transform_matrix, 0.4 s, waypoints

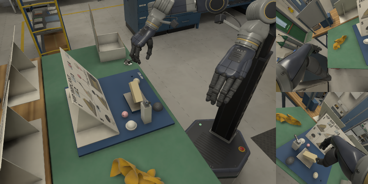R 531 -290 284, 3 -1 -100, 98 -21 3, 37, tips 15 20 124, 24 70 125, 7 73 125, -10 40 66, -22 39 60. L 587 84 364, 0 0 -100, -100 0 0, 96, tips 15 12 123, 21 -106 124, 4 -106 125, -13 -107 122, -28 -104 102. Base. Camera 1101 237 797, -52 -52 -67, -68 73 -3
right matrix: 0.207 0.978 0.026 0.531 0.978 -0.207 -0.010 -0.290 -0.004 0.028 -1.000 0.284; gripper: 0.037; thumb: 0.015 0.020 0.124; index: 0.024 0.070 0.125; middle: 0.007 0.073 0.125; ring: -0.010 0.040 0.066; little: -0.022 0.039 0.060
left matrix: 0.001 -1.000 -0.002 0.587 -1.000 -0.001 0.002 0.084 -0.002 0.002 -1.000 0.364; gripper: 0.096; thumb: 0.015 0.012 0.123; index: 0.021 -0.106 0.124; middle: 0.004 -0.106 0.125; ring: -0.013 -0.107 0.122; little: -0.028 -0.104 0.102
base: 0.000 0.000 0.000

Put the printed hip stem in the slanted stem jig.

right matrix: 0.340 0.939 0.052 0.578 0.940 -0.340 -0.016 -0.236 0.003 0.055 -0.999 0.220; gripper: 0.025; thumb: 0.015 0.027 0.123; index: 0.024 0.066 0.124; middle: 0.007 0.067 0.124; little: -0.022 0.039 0.059
left matrix: 0.001 -1.000 -0.004 0.587 -1.000 -0.001 0.002 0.084 -0.002 0.004 -1.000 0.364
